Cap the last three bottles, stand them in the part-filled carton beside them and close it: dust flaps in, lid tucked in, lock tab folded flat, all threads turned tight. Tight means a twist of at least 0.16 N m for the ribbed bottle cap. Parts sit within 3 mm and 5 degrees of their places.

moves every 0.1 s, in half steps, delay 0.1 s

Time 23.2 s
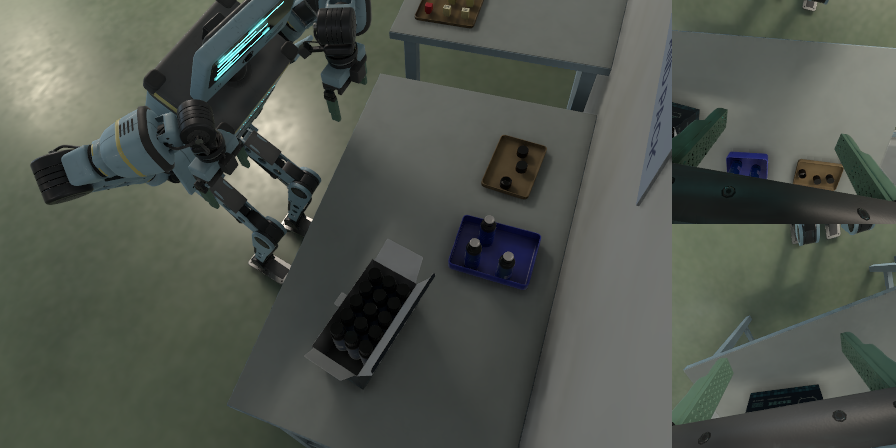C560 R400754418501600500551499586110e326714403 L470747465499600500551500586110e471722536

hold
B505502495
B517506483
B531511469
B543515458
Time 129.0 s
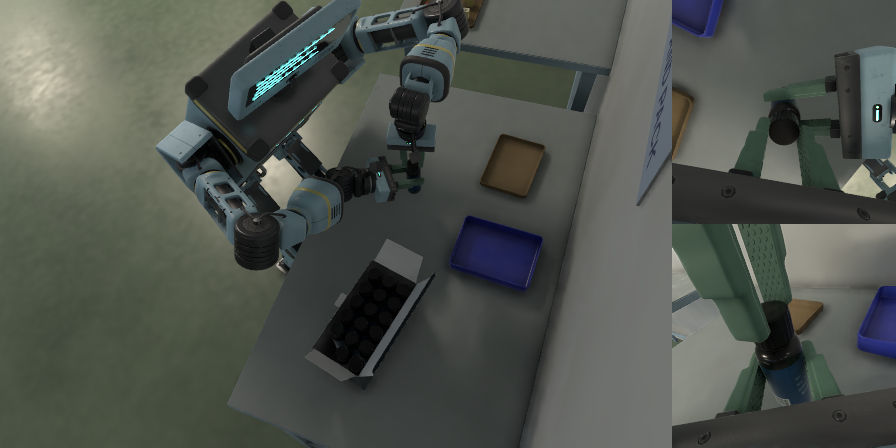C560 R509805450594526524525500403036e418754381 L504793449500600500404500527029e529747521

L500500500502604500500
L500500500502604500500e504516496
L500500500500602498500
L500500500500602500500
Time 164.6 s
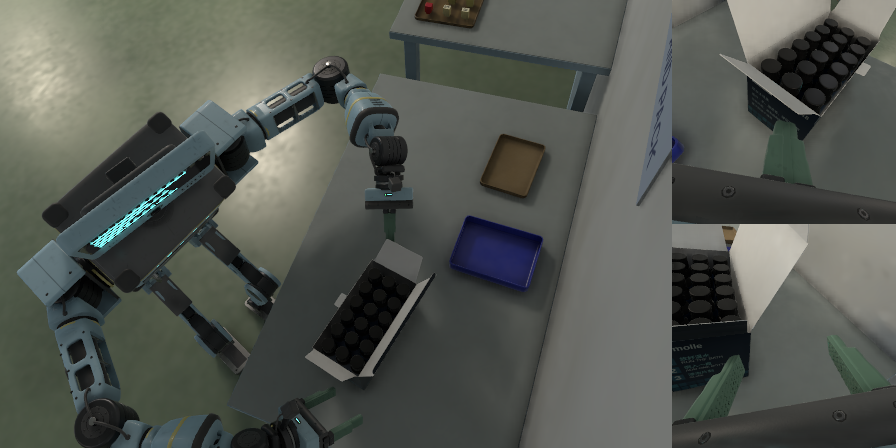C560 R461792304577542548563460433085e343773292 L487799397496558418400500506000e455776510

hold
R504500502 L498502496
R509498507 L499502490
R517496514500500498500 L497500484
R518492518 L494496479500498502500
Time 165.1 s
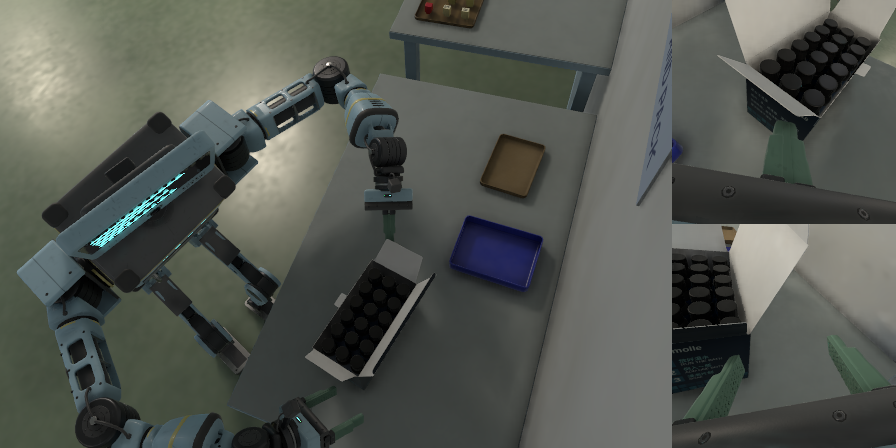C560 R462791305577542548563460433085e344773292 L486799396496558418400500506000e455776509

R518488520 L492488479
R516480520 L490480481
R516480522 L486478479
R516484524 L484480476
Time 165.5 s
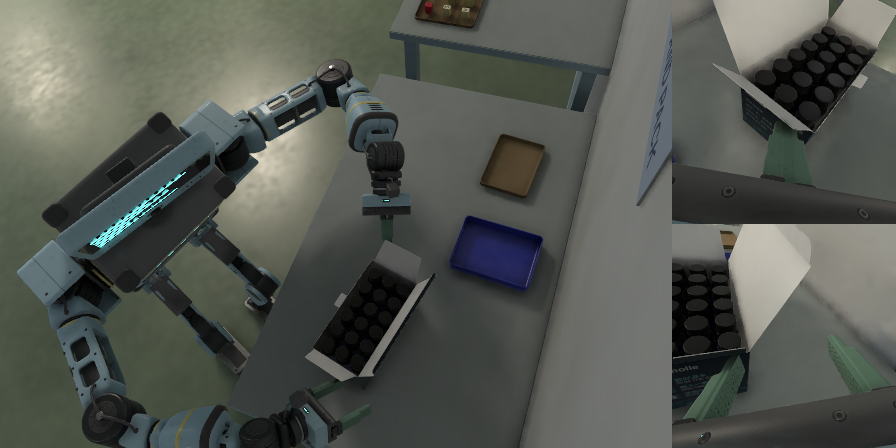C560 R466789309577542548563460433085e348772294 L485796392496558418400499505000e457776506

R518490526 L482484474e509488487
R518494526 L482490472e510490483
R518498528 L482496472
R518504528 L480504472
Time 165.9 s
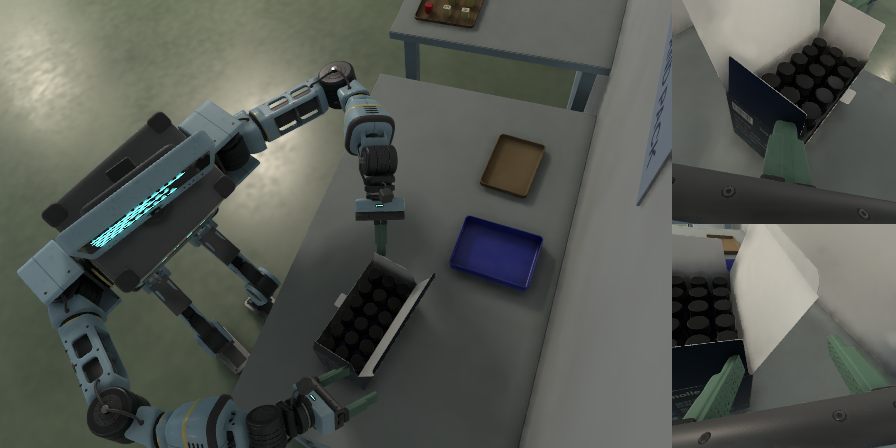C560 R470786314577542548563460433085e351770297 L481793386496558418400500505000e459774503

R518512528 L482512472
R516516524 L482516472
R514518519 L486520477
R510520519 L488524481
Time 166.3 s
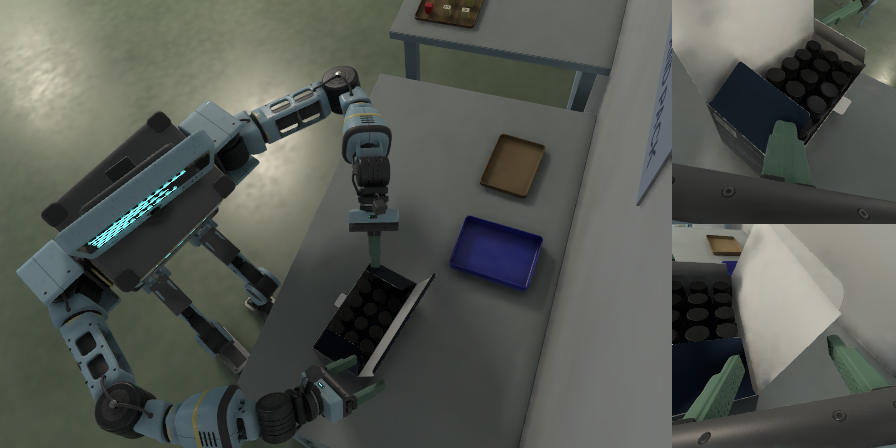C560 R474788320577542548563460433085e354770299 L477795380496558418400499505000e462775499

R502518518 L491520487
R492512517e491494493 L495514491
R478504518 L496508496
R466500523
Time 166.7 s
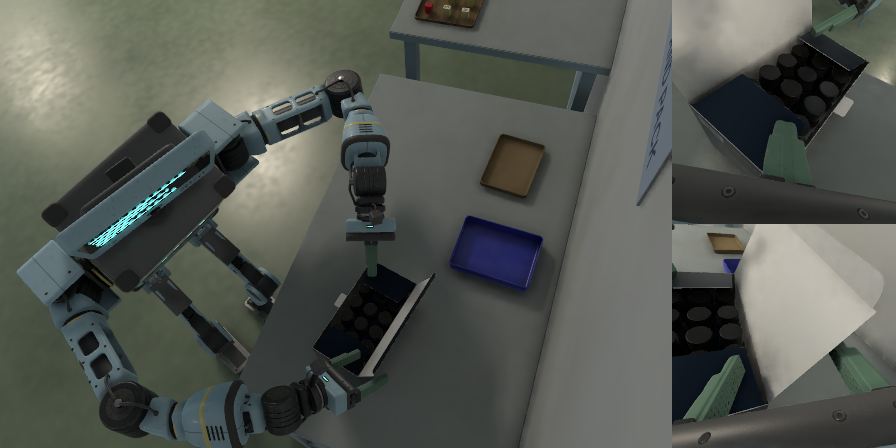C560 R474792324577542548563460433085e355771299 L475799377496558418400500505000e463776497

R457500526
R455502530
R453500532
R453500532 L502500502
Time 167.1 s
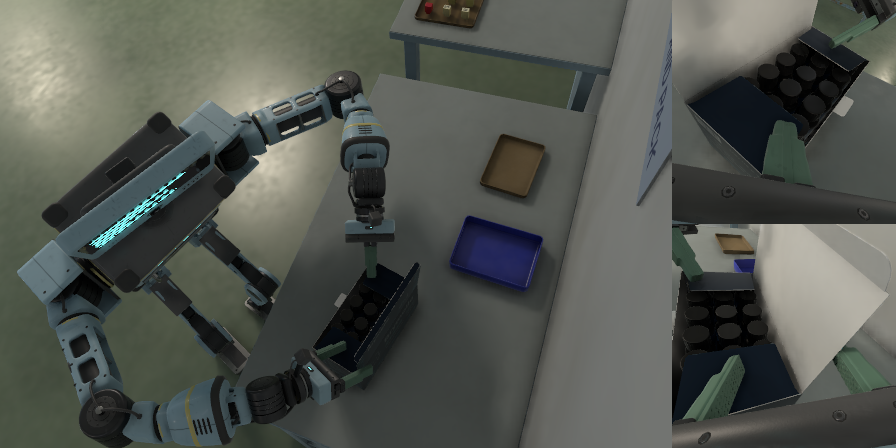C560 R466792329578542547562460433085e346768294 L475800377496558418400500505000e463776496

R457498530 L501496508
R463498529 L501488516
R472498526 L501476532
R476500522 L502468546
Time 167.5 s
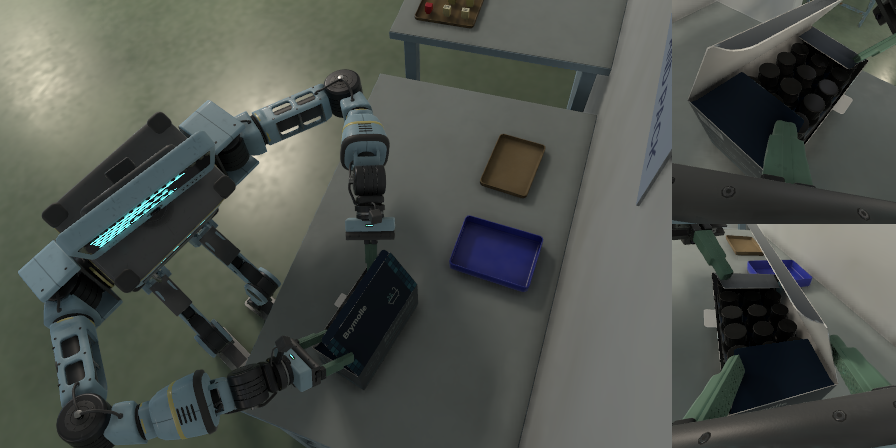C560 R457792336577542547563460433085e339762291 L475798378496558418400500505000e462776498

R480502518e488480499 L499468550502492500500
R482502516e494480501 L494472546506484503500
R483504514e494482501 L486480539510472505500
R485506513 L479490534512458505500
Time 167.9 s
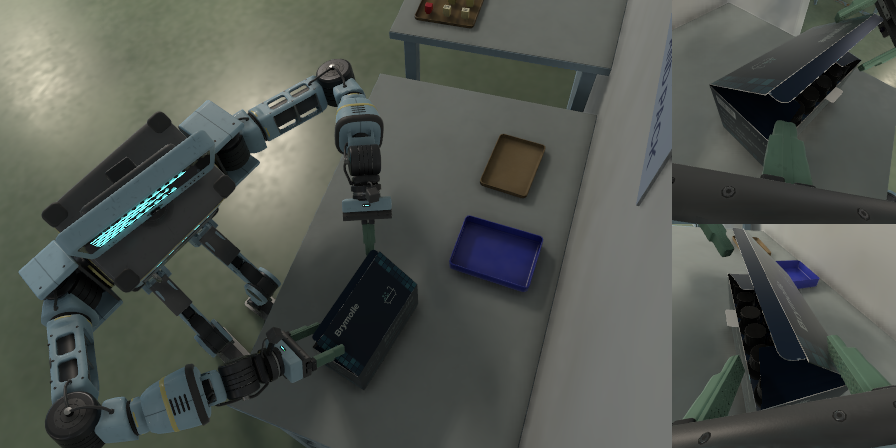C560 R452792340577542547563460433085e337758291 L475792389500559419400499499000e457774506

R485506511 L475494528514450505500
R485506509 L474496522514446505500
R487506507 L469500505511446507500
R491504505e496496500 L467502487509448507500e538476431
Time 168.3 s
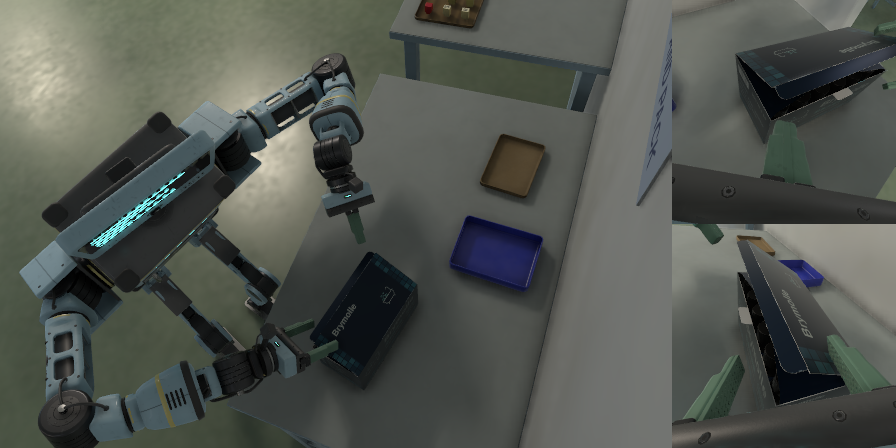C560 R449793343577542547563460433085e335755291 L469790395525567430407497464000e456772508

R496502502e498498500 L465502463509450507500
L463504444511452507500
L462506436510456505500
L463504440508460503500
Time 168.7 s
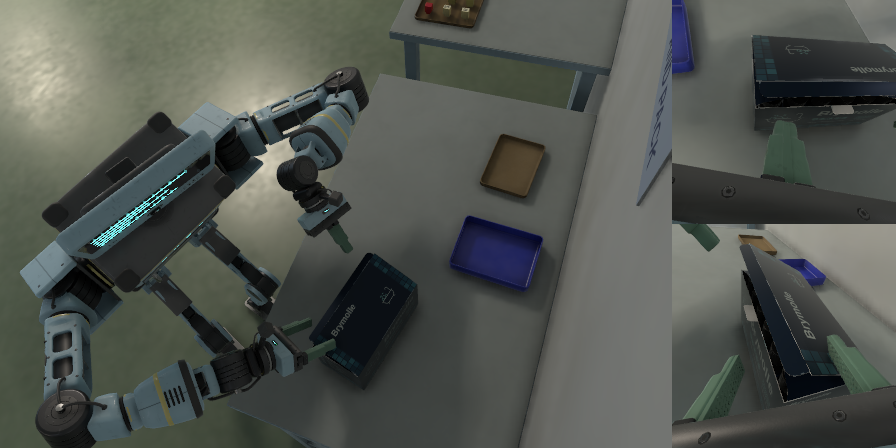C560 R447794343577542547563460433085e334754291 L462791388545573449427497432000e466765486

L472502457506468503500
L480502472504480502500
L491502487502490500500
R500500502
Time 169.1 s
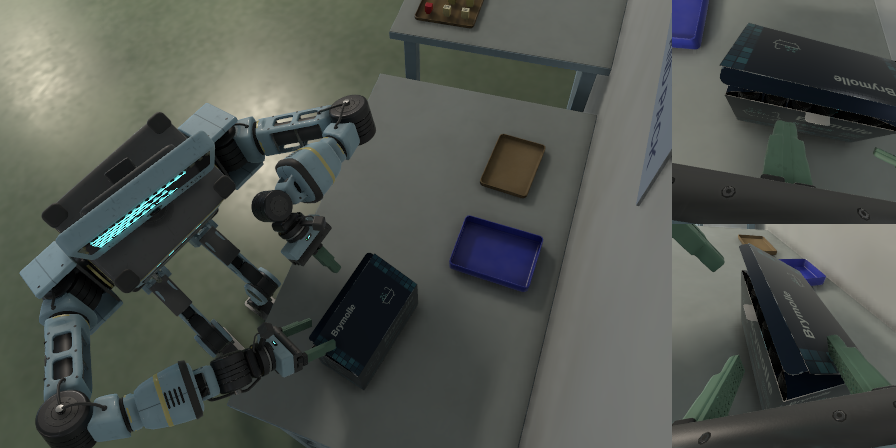C560 R447794343577542548563460433085e334754291 L456791378554576464445499417000e469760460

hold
hold
L498504500505500509500
R498504502 L498508498513502517500
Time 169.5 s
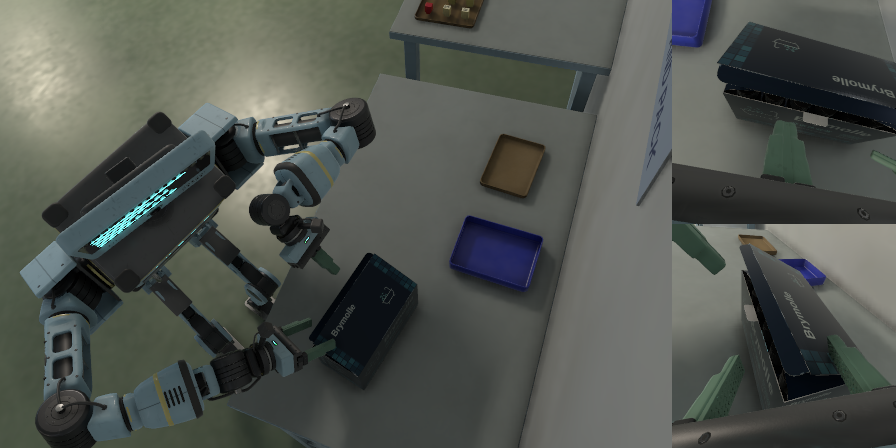C560 R447794343577542547563460433085e334754291 L455791377555576465446500416000e469760459

R498508502 L498512496519502530500
R498508502 L498514498526502541500e499498488
R498510504 L498514496530502545500
R496508504 L499512494528502545500
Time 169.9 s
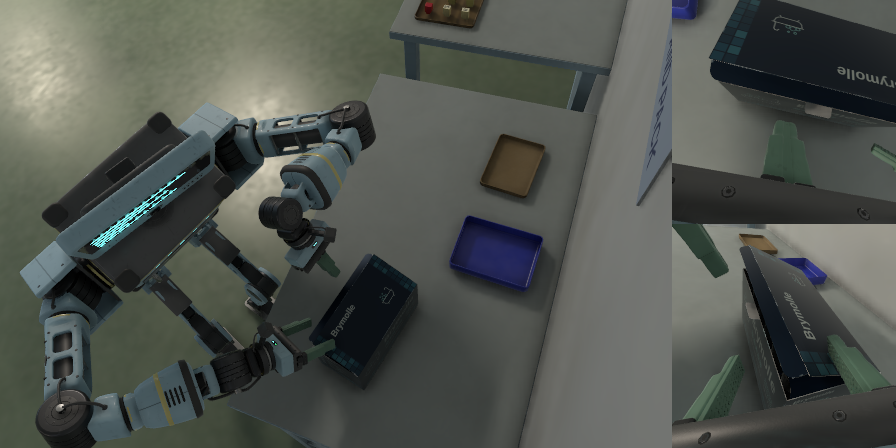C560 R447795344577542547563460433085e334754291 L455793377540588474445500416000e469760457

R496506502 L503514492525500538500
R498506502 L509514491521500530500e496498474
L511516491514500521500e496492480
L513516491509500515500e497494488
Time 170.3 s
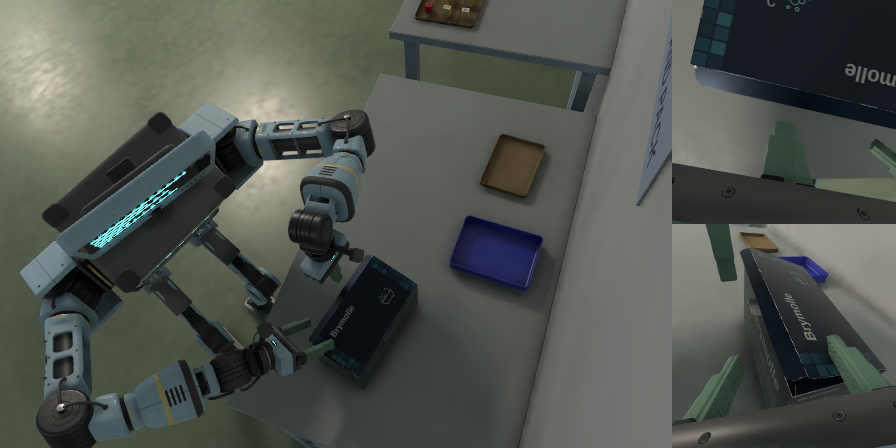C560 R446797344577542547563460433085e334754291 L456797375508600495445500417000e469761450

L515516491
L513514489
L513512491500500500500
L513506491
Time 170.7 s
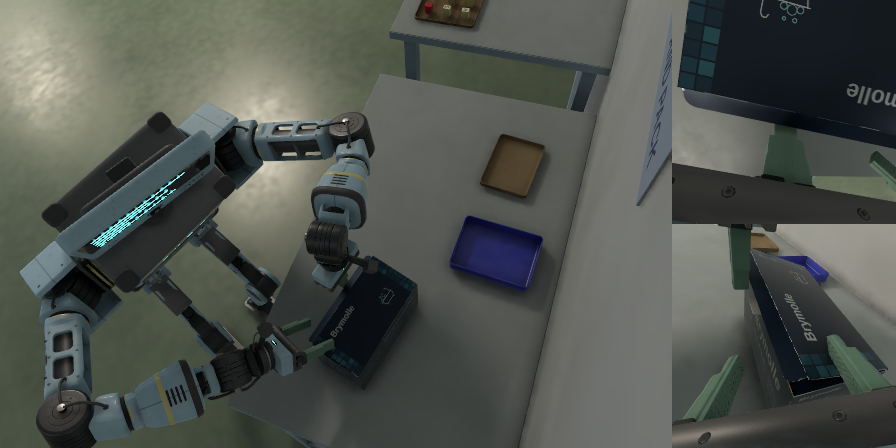C560 R446797344577542547563460433085e334754291 L459800373501600499445500417000e468761448

L513502491
R498504500 L511500493
R498506500
R498508500 L504498496
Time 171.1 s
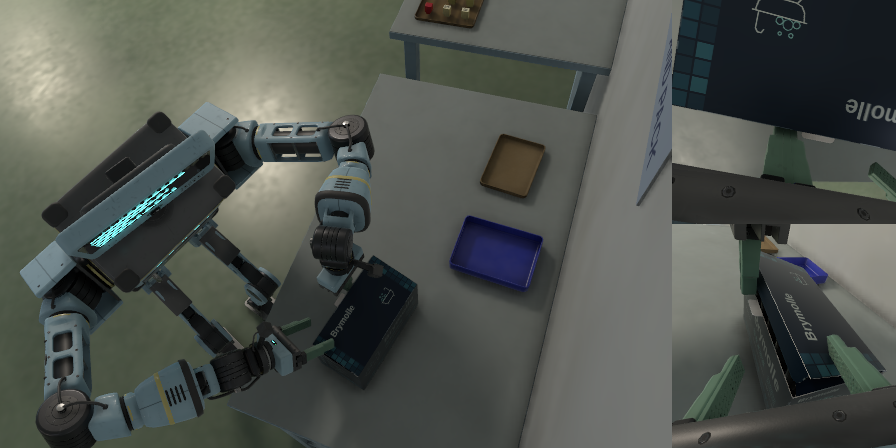C560 R446797344578542547563459433085e334754291 L461801372500600499444500417000e468762447

R498508502
R498510502
R498508502
R498508502 L498500502
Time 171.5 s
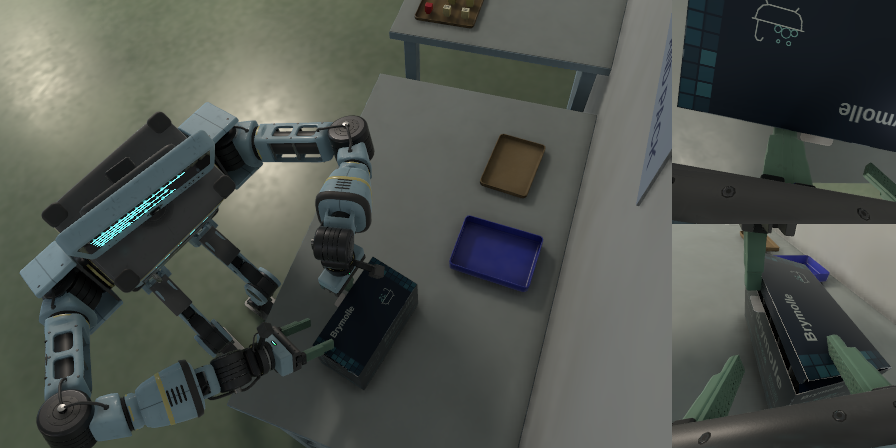C560 R446798345577542547563460433085e334755291 L461801371501600499445500417000e468762446

R498506500 L493500505498500498500
R500506500 L487500507497500494500
L479500508493500489500
L471502509487500483500
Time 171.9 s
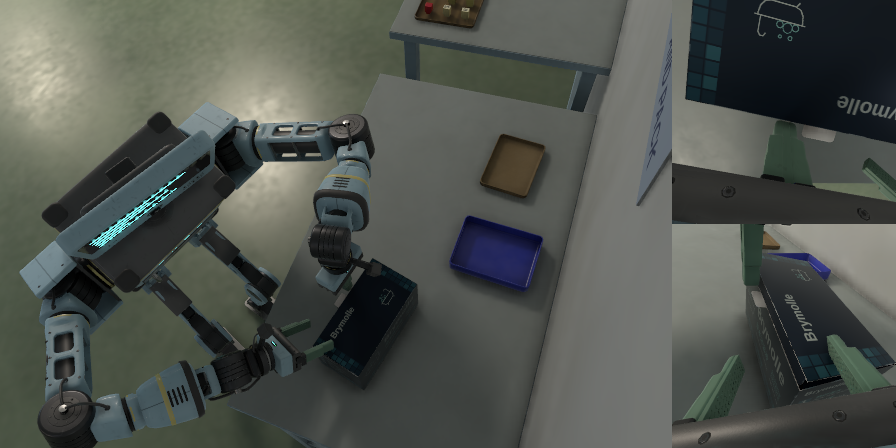C560 R445800345577542547563460433085e334755290 L460801372502600498445499417000e468761448

R500500500 L474504504481500470500
L478508494474500459500
L481508486470500453500
L485508485466500451500
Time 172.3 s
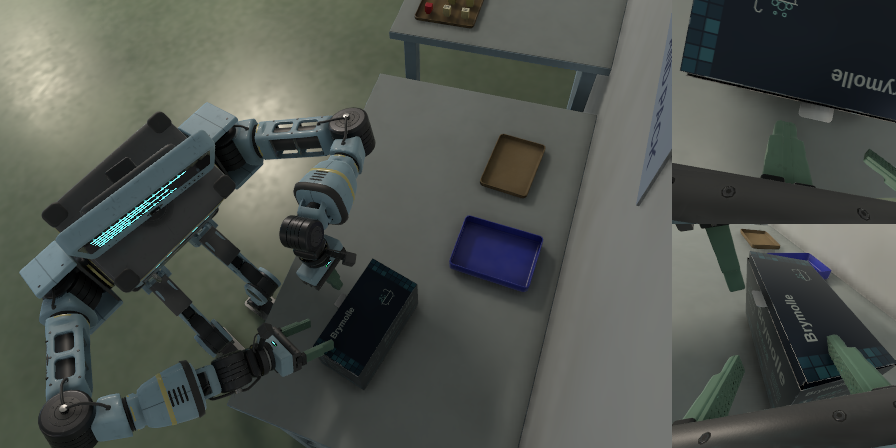C560 R446800345577542548563460433085e335755290 L454802373524596484444500417000e469761452

L485506485466500451500e499496490
L487506485470500455500
L489502487477500466500
L493502493484500476500
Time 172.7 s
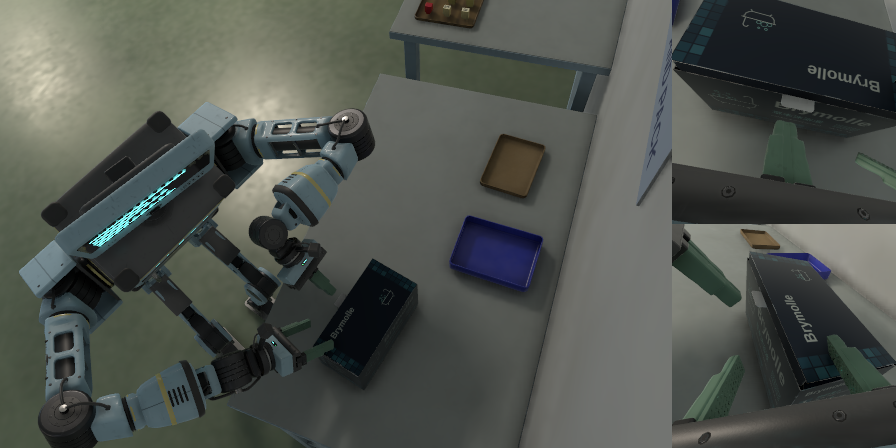C560 R446800345577542547563460433085e335755290 L451803369556574463445500417000e468761450

L496500498
hold
L500500498500500500500
hold
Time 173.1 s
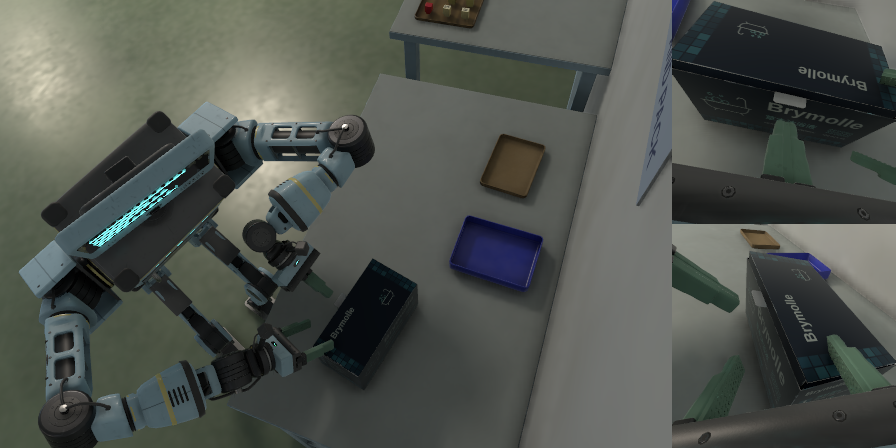C560 R446800345577542547563460433085e335755290 L450804368563565458444500417000e468762447

L502500500
L504502498
R498502500 L506506497
R498506500 L511510493500500498500
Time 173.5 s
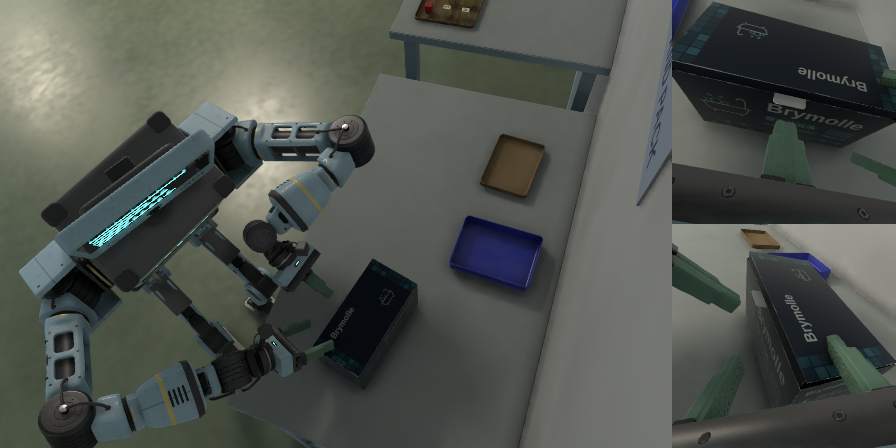C560 R446800345577542547563460433085e335755290 L450804368563565458444500417000e468762447

R498510500 L515512489
R500510502502500502500 L515508489
R500508502 L513500491498500500500
R500504500 L509488493
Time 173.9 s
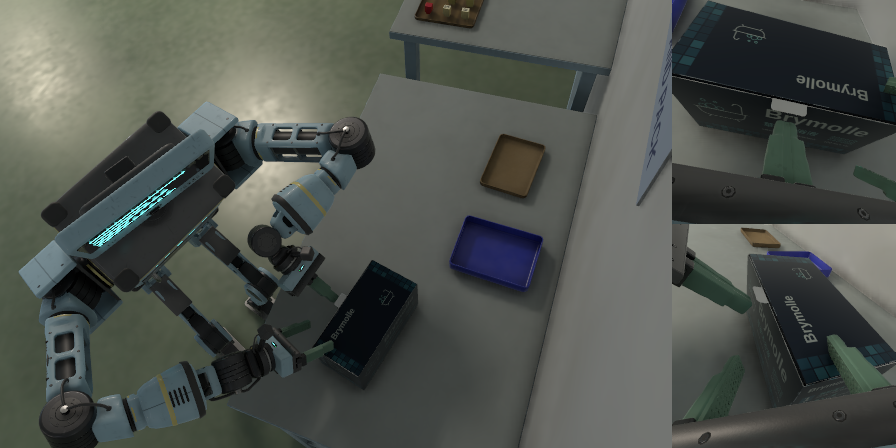C560 R445802345577542548563461433085e335756290 L453806366564564458444501417000e468763447

R498506500 L506480497
L506476497
L509474495e496480502
R500504500 L511476491
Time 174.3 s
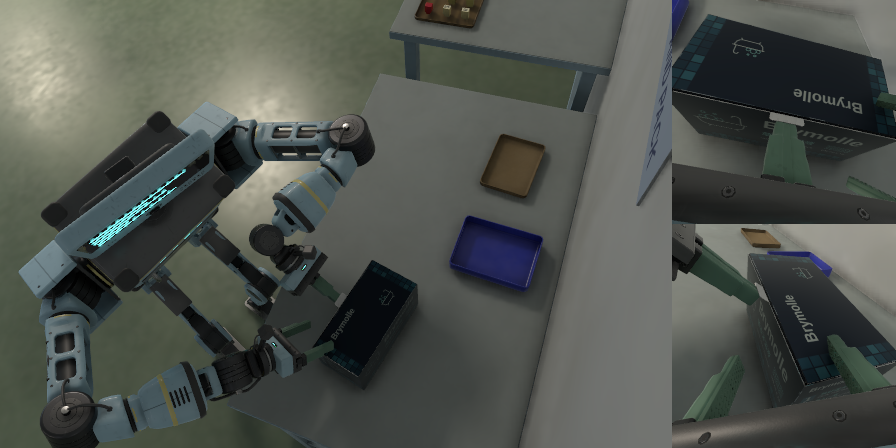C560 R445802345577542548563460433085e335756290 L455802365564564457444500417000e468762448

L515482489
R500502500 L519490488
L519494488
L513498491
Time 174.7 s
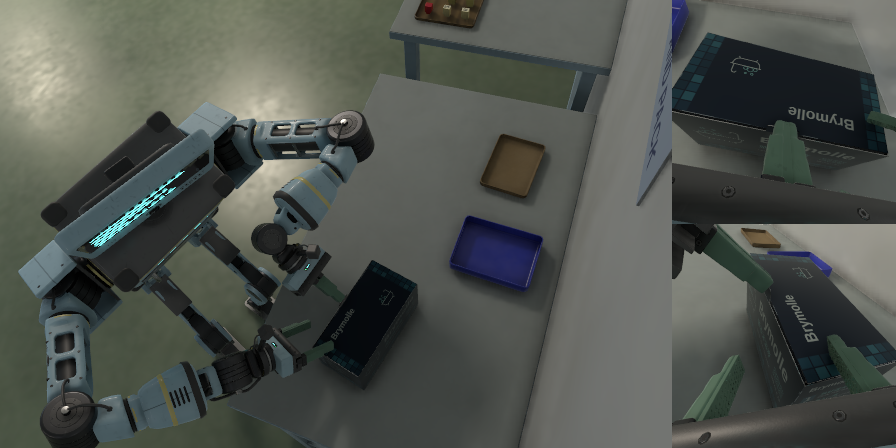C560 R445802345577542548563460433085e335756290 L458798363564564457444500417000e468760448

L509504493
L504508496
L502510498
L500510500
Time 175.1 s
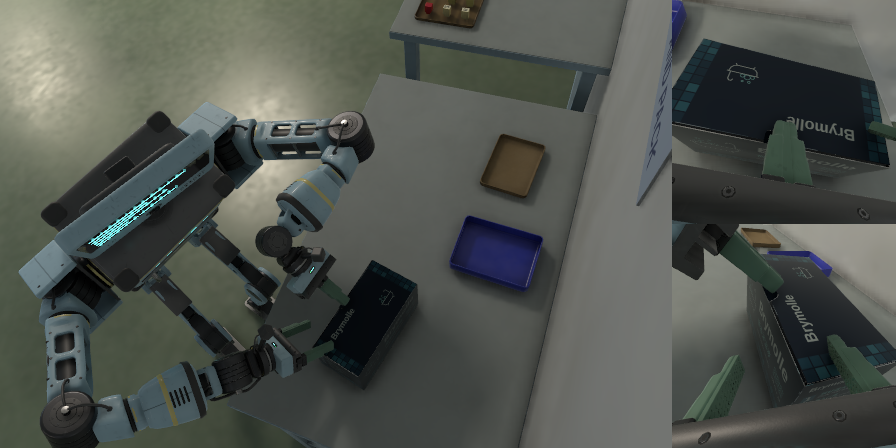C560 R445802345577542548563460433085e335756290 L460799361564564457444500417000e468760448

L500508500
hold
hold
R500494500 L500496500
R498484498 L500486502
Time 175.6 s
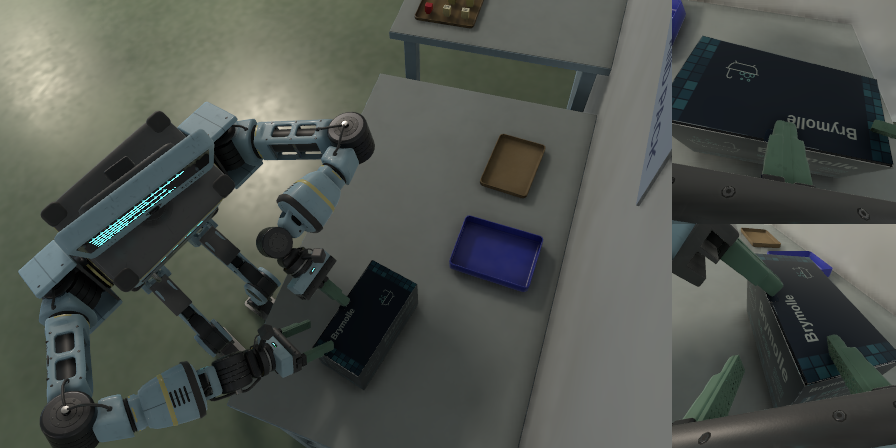C560 R445802345577542548563460433085e335756290 L460800361564564457444500417000e468761448

R491468493 L491468505
R481456488 L481456512500500500540
R470450481 L468450521500500500540e492462503
R460452476 L461452527502500500540e490460501
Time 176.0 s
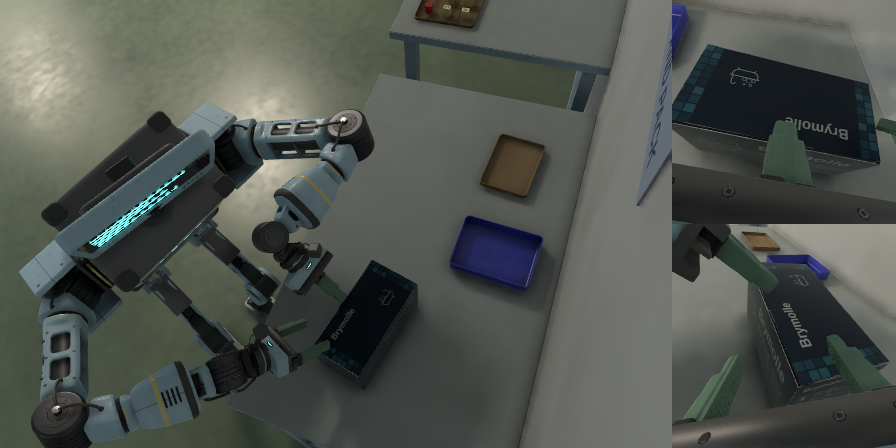C560 R443796344577542548563461433085e331753290 L458794363564564457444500417000e468758449

R466462479 L466462521502500500540
R477476486 L477476514500500500540
R491490493 L491490507500500500528
hold
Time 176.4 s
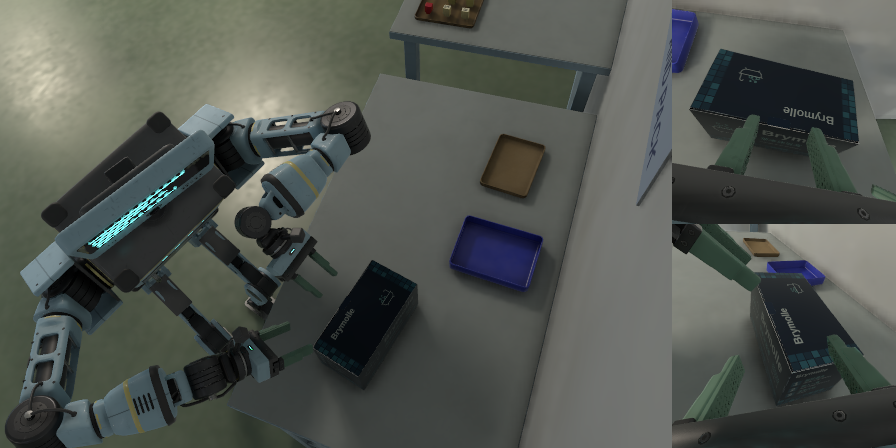C560 R436788339577542548563461433085e322752288 L451785367564564457444500417057e466752449

hold
R500500500 L500500500
hold
hold
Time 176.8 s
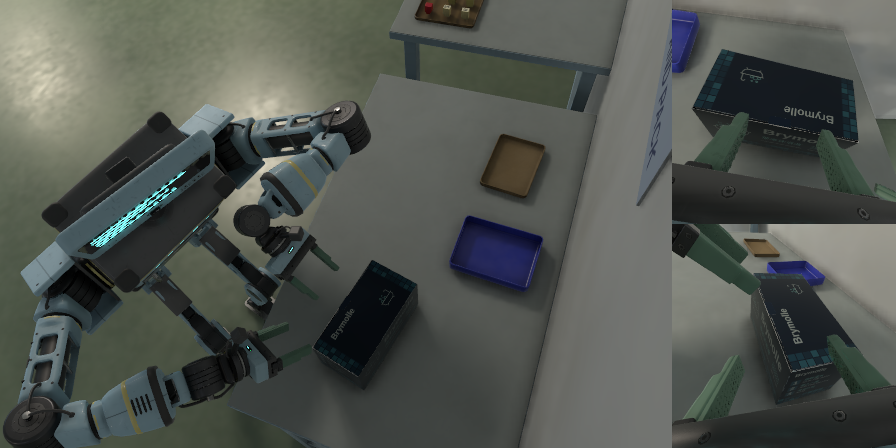C560 R436787339577542548563461433085e321752287 L451785367564564457444500417070e466751449

hold
hold
hold
hold
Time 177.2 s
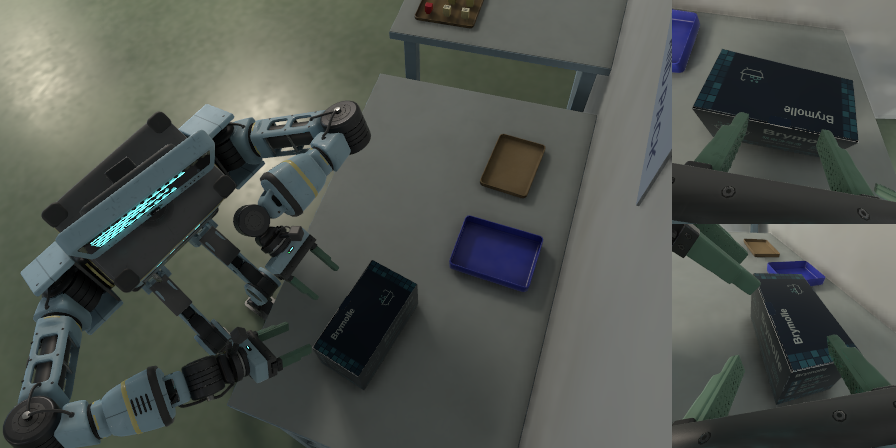C560 R436787339577542548563461433085e321752287 L451785368564564457444500417070e466751449

done
